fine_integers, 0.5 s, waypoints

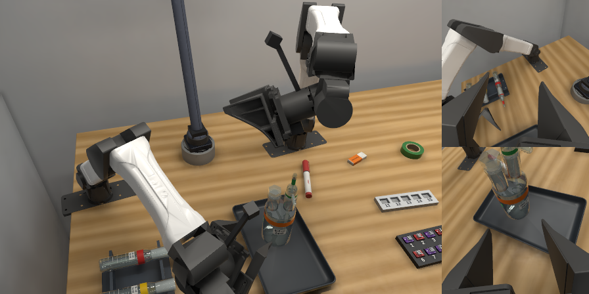R 397 -10 119, -38 72 -58, 89 46 -1, 75. L 251 -1 346, -33 -85 -41, -77 49 -40, 75. Camera 788 -235 751, -70 27 -66, 36 93 0
39731,-1015,11900,-11736,-19213,-5967,7500,25098,-108,34582,7876,-20060,10357,7488

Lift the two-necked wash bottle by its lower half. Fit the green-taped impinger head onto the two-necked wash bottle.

39589,-1220,12028,-11690,-19164,-5849,7500,25115,-124,34580,7879,-20061,10366,7468
